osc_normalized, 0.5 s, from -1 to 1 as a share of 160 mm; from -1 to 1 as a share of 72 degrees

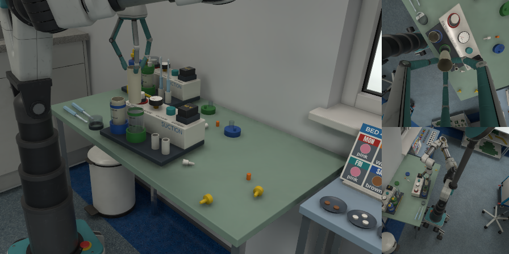R 277 -128 1062, 0 -1 -100, 64 -77 0, 36, tips 0 -26 199, 21 12 200, -20 12 200. Base. Camera -241 -1096 1394, 55 72 -44, 80 -59 3

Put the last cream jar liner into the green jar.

[-0.002, -0.002, -0.012, 0.000, 0.000, 0.000, 0.76, 0.000, 0.000, 0.000, -0.008, -0.006, -0.009, 0.003, -0.002, -0.006, 0.000, 0.000, 0.000]
